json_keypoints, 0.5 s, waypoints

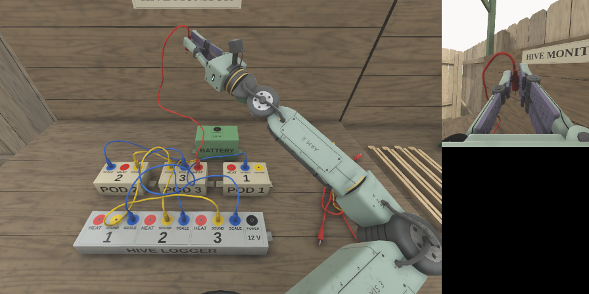R 792 72 386, 61 69 39, 73 -68 6, 11. Base. Head 0 40. Camera 241 0 502, 77 0 -64, 0 -100 0
{"arm": {"points": [718.3, -10.9, 339.6, 780.2, 82.3, 385.5, 802.9, 61.3, 387.3]}, "base": [0.0, 0.0, 0.000], "head": [0.000, 0.700]}

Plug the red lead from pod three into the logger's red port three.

{"arm": {"points": [715.0, 130.6, 356.4, 774.8, 216.4, 416.2, 790.1, 203.3, 416.2]}, "base": [-0.2, -0.1, 0.000]}
